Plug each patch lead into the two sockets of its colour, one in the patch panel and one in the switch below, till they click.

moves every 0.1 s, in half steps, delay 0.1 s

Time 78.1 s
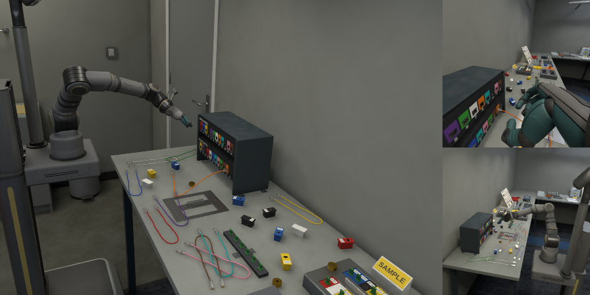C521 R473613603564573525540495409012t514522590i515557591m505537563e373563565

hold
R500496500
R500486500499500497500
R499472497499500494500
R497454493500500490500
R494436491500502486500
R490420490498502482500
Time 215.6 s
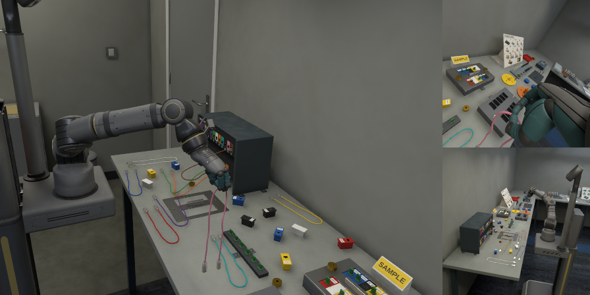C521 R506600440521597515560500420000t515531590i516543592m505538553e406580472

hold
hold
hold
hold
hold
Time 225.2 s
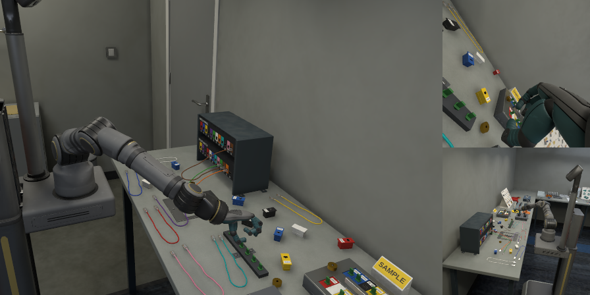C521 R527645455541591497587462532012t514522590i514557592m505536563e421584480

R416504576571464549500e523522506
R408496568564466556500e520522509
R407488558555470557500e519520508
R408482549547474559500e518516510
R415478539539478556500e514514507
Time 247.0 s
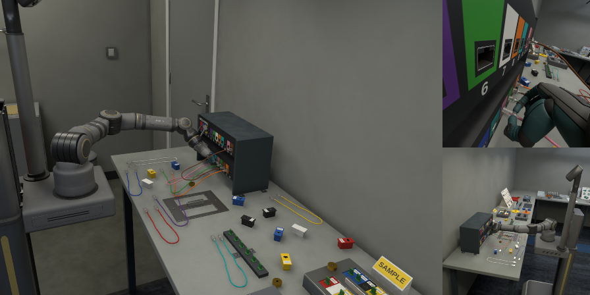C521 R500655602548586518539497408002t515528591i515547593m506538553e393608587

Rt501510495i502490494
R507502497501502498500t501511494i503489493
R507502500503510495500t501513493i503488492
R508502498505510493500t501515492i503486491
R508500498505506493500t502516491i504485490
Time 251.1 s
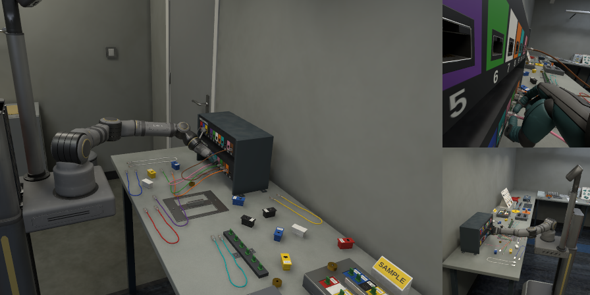C521 R503655603562578509533485407002t514528591i515547593m506537553e393615587

hold
hold
hold
R501502496501502498500
R502502497502502497500t503514493i503487492
Rt501505498i501495498
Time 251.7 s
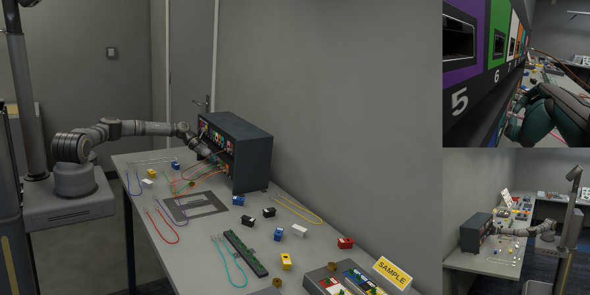C521 R503655603562578509533484407002t514528591i515547593m506537553e393615587

Rt500499500i500501500
Rt500498500
Rt500498500i500503500
Rt500497500i500503500
Rt500495500i499508500m500500501
Rt500497500i499509499m500499505
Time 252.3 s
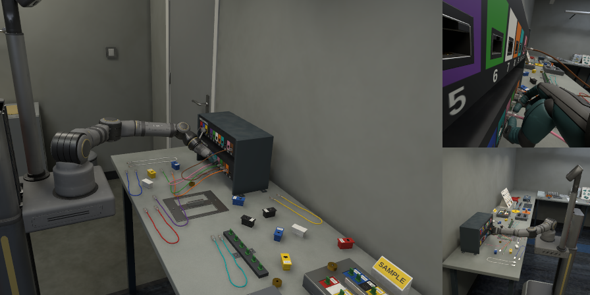C521 R503655603563577509533484407007t514524591i516549592m506537553e393616587

Rt501500500i498509499m500500505
Rt500502500m500500505
Rm500500505
hold
Rm500500503
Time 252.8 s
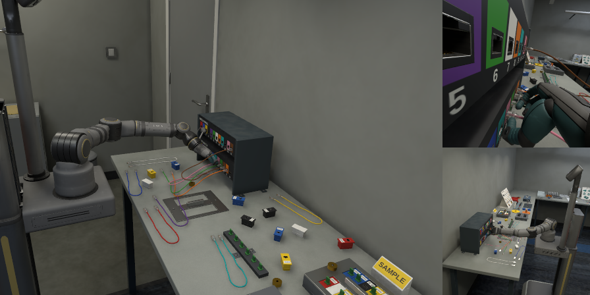C521 R503655603563577509533484407009t514524591i515556590m506537561e393616587

Ri499502502
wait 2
R493484495
R482468495t500497500i499504502
R458454491503498499500i499504501
R435456489503496499500t500498500i500500499
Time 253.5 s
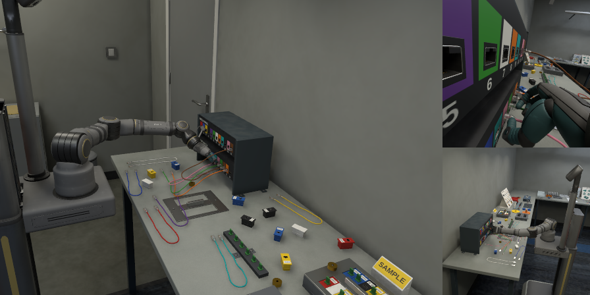C521 R500651602563577510533485407013t514523591i514559593m506537562e389613588

R416484496507490500500e396482506
R405520505514486500500i500498499e389494499
R403562518519482501500
R408588529522478500500i500499500
R428586528520480499500
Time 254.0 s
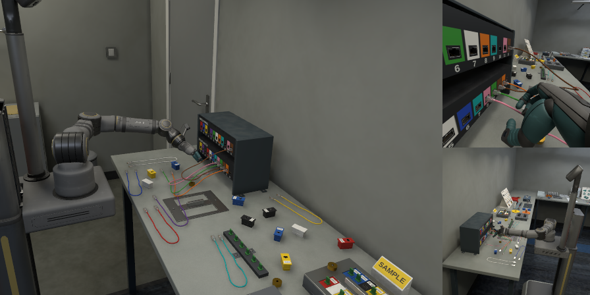C521 R482656604561575523542494410013t514522591i514557591m506537562e368612587

R448568523517484500500
R469540513
hold
hold
hold
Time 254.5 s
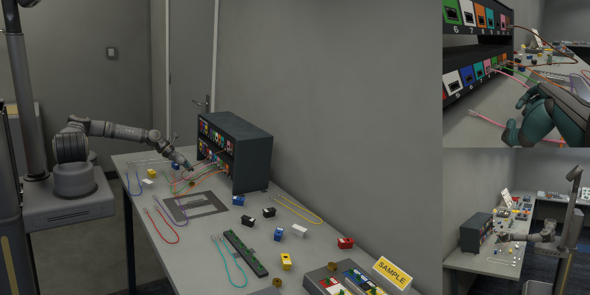C521 R474665608560573533549500413012t514522591i514557591m506537562e361614586

hold
R525504510500502500500
R549512524500504500500
R574518537500508500500
R585524542500508500500
R584528541500508500500
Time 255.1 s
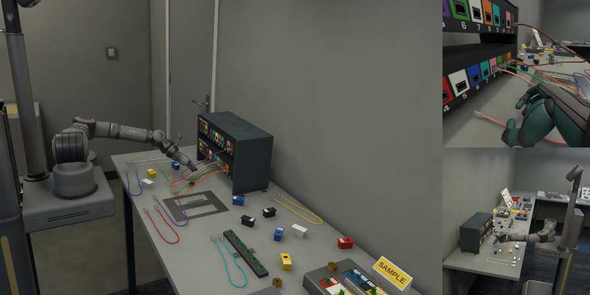C521 R482667612561573531546500411012t514522591i514557591m506537562e373618588

R576530535500506500500
R555534526
R536536515
R519532508
R511524502
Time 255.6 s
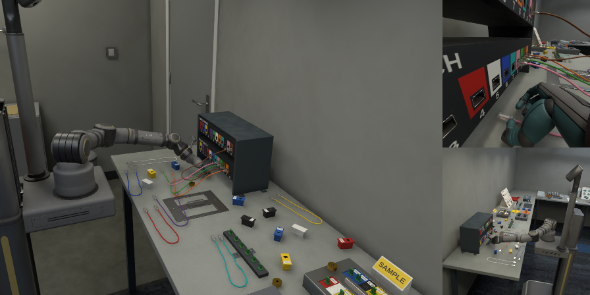C521 R494673618562573529543499410012t514522591i514557591m506537562e388624587

R504514501
R503508499
hold
hold
Rt500502500i500497500
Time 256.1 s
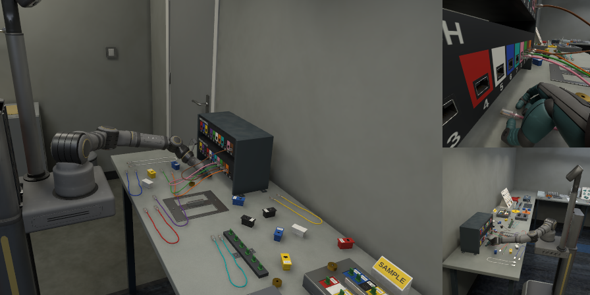C521 R495675618562573529543500410012t515522590i514557591m506537562e389624587

Rt500504500i501495500
hold
Ri500496500
Rt499502500i500496500
Rt499502500i500496500
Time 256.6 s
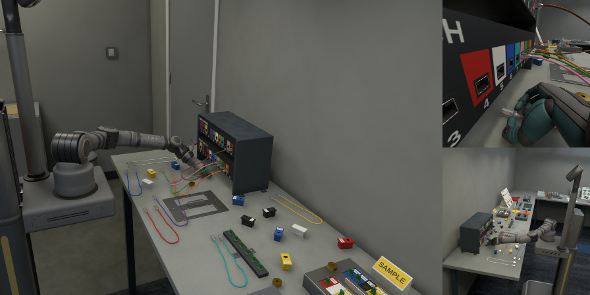C521 R495676618562573529543500410006t516526590i515552591m506537562e389625587

Rt499502500i500496501
Rt499503500i500496501
Rt499501499i500498499
Rt500508496i501492496m500500499
Rt501514492i503487491m500500497
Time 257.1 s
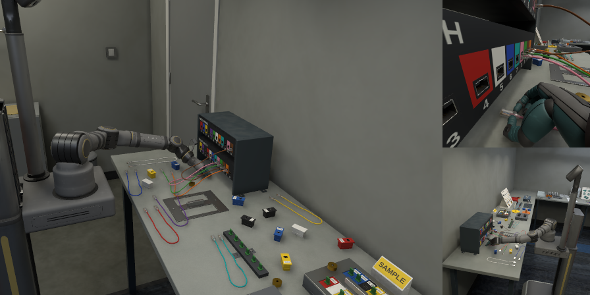C521 R495676618562573529543500410003t515527590i515548591m506537562e389625586

Rt501516492i503485491
Rm500500497
Rm500500497
Rt501516491
Rm500500497
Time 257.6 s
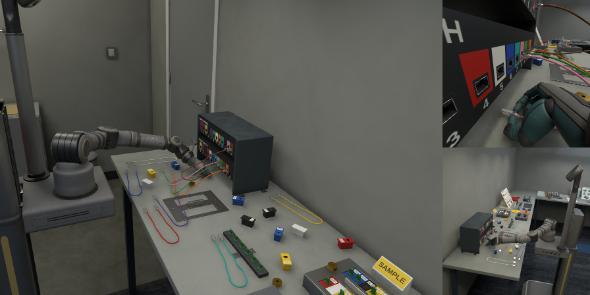C521 R495676618562573529543500410002t516528590i516548592m506537557e389625586

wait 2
R501486498m500500498
R501468496500502500500
R500438486501504496500t501514492i503487491m500500498
R497416469502508489500t500509495i501491494m500501498e461474507
R492394444505514479500t500507496i501493496
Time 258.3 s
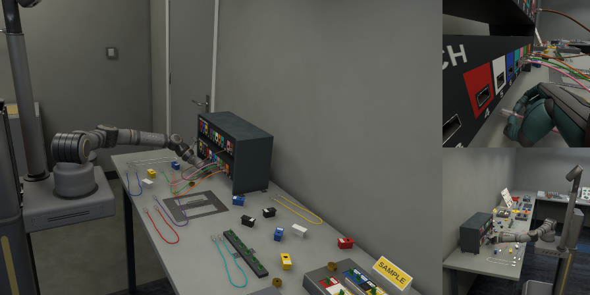C521 R495670617563572528542499409002t516528591i515548592m506537553e386621587

R489378420508520471500
R487370406507524466500t500508496i502492496
R485368398508526464500t501511495i502490494
R486370396507526461500t501512494i502488493
R488374397507526461500t501514493i502487492
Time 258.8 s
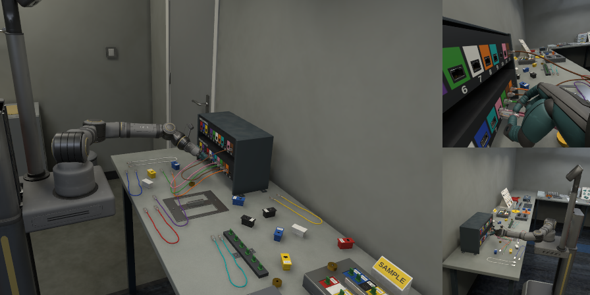C521 R494648603578559523530497405002t515528590i516547592m506538552e375618588

R499394402508524464500t502515492i502486491
R513422410506522470500t502517491i502484490
R534464429503516478500
R548500448502510487500t501513493i502488492
R547520467t501508496i502492495
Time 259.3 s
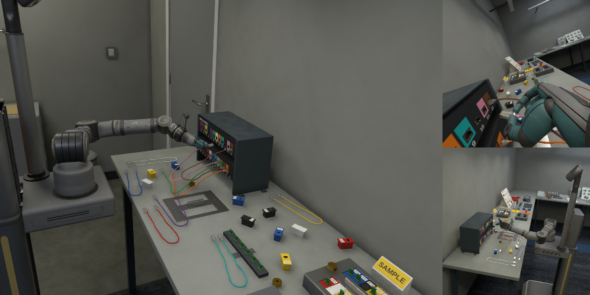C521 R495627583592537511513496401002t515528591i515547592m506538552e372620587

R538524480
R522518489
hold
hold
hold
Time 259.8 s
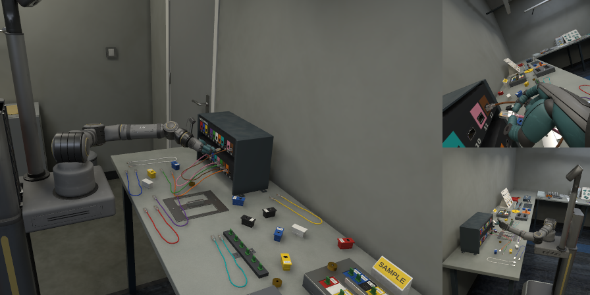C521 R501631580593536510512496401002t515528591i517547592m506538552e377622587

hold
R498482511499494502500
R491466523497486505500e488474504
R486450541496478509500e473454504
R479448556494470513500
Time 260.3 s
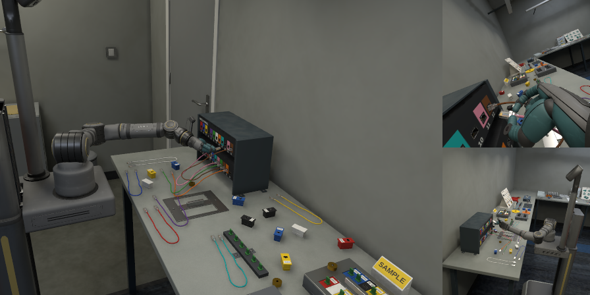C521 R500628582592537513516495401002t515528591i517547592m506538552e375619588

R475454572492462519500
R470466586491454520500
R469482595490450522500
R469500595490450522500
R472522583489456519500
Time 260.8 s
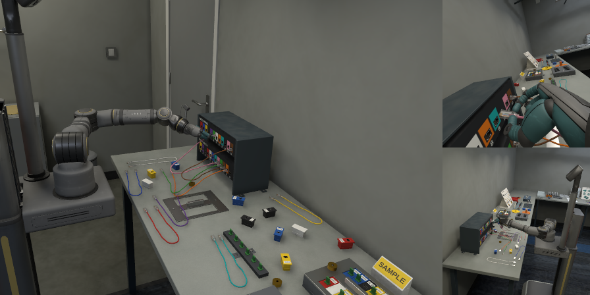C521 R495621597581548533541494409002t515528591i517547592m506538552e369606587

R476544566491464516500
R484570547495474511500
R490592532497482508500
R494608523498486506500
R496616517498490506500
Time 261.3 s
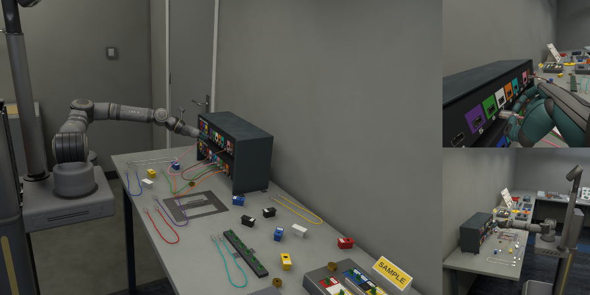C521 R490634611565559548563494422002t515528591i517547592m506538552e367600586

R495614514498490506500
R495612514498492506500
R495610514498492503500
R497610512498492503500
R497602512498492503500
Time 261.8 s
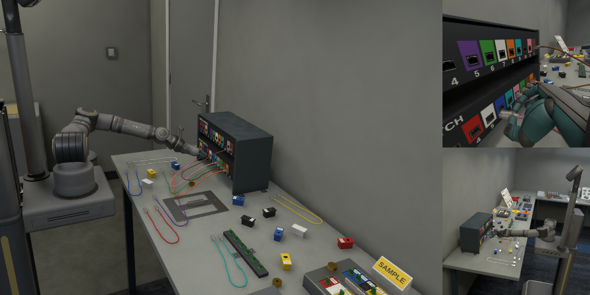C521 R488657615560561551568495427002t515528591i517547592m506538552e370611588

R497590508499494504500
R498570503
R500552500
R500536500
R500524500
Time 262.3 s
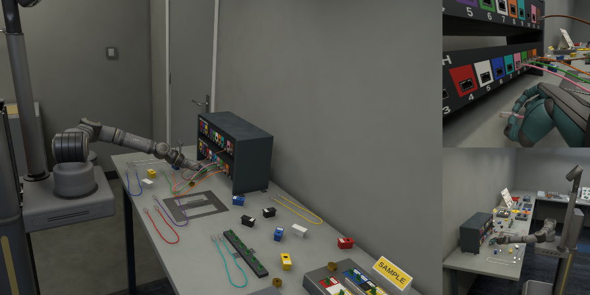C521 R488673617557563553570496429002t515528591i517547592m506538552e371620587

hold
hold
hold
hold
Rt500504498i500496497
Rt501500500i500499500
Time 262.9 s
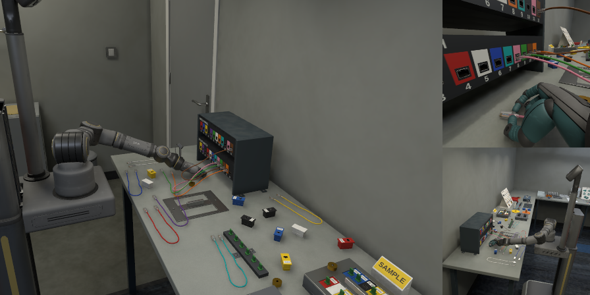C521 R488675617557563553570496429002t515528591i517547592m506538552e371621587

Rt500499500i500501500
Rt500498500i500502500
Rt500498500i500503500
Rt500497500i500503500
Rt499495500i499507499m500499504
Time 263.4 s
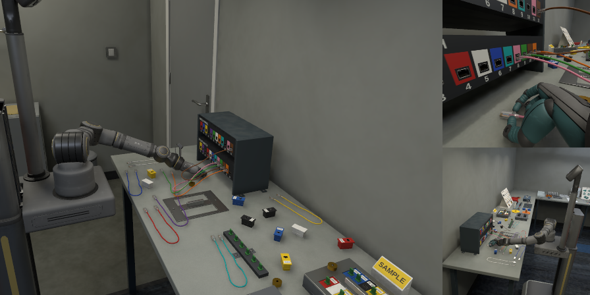C521 R488675617557563553570496429006t515526591i517550593m506538552e371621587

Rt500497500i499505499m500499505
Rt499499499i498504499
Rt500501500m500500505
Ri499500500m500500505
hold
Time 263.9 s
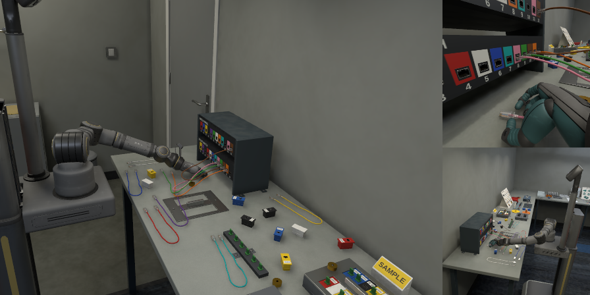C521 R488675617557563553570496429011t514523591i515556592m506537558e371621587

Rm500500503
hold
hold
Rm499500501
Rt500499500i500501500
